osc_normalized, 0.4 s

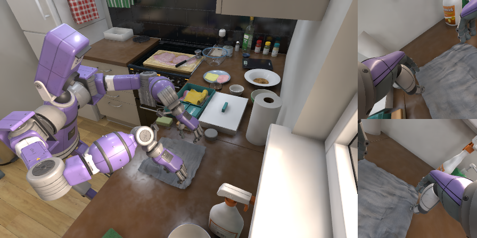R 636 -106 59, 2 3 -100, 99 -15 1, 46, tips 15 16 124, 21 77 125, 4 77 125, -13 78 122. L 646 81 73, -1 -3 -100, -99 13 1, 45, tips 15 -17 124, 21 -77 125, 4 -77 125, -12 -78 122. Base. Camera 815 -534 754, -25 71 -66, 96 29 -5

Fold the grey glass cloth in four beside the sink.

[-0.237, 0.048, 0.023, 0.000, -0.009, 0.022, 0.03, 0.000, 0.000, 0.000, 0.000, 0.000, 0.000, 0.000, 0.000, 0.000, 0.000, 0.000, 0.000, -0.184, -0.012, -0.043, 0.016, -0.031, -0.010, 0.06, 0.000, 0.000, 0.000, 0.000, 0.000, 0.000, 0.000, 0.000, 0.000, 0.000, 0.000, 0.000, 0.000, 0.000, 0.000]
